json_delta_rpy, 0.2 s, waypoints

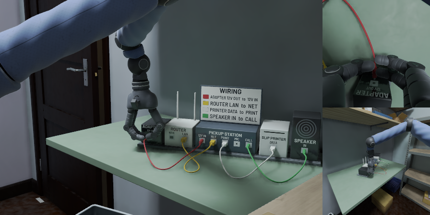R 715 -94 44, 3 -8 -100, -55 83 -8, 0, tips 0 -15 159, 15 5 161, -15 10 160. Base. Camera -68 -1240 474, 58 78 -22, 80 -60 0

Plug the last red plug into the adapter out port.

{"arm": {"position": {"x": 5.1, "y": 4.7, "z": 0.6}, "rotation": {"roll": -0.8, "pitch": 0.6, "yaw": -3.0}, "thumb": {"thumb_x": 0.0, "thumb_y": 3.3, "thumb_z": -2.0}, "index": {"index_x": 0.0, "index_y": -2.6, "index_z": -1.4}, "middle": {"middle_x": 0.0, "middle_y": -3.0, "middle_z": -1.1}}}
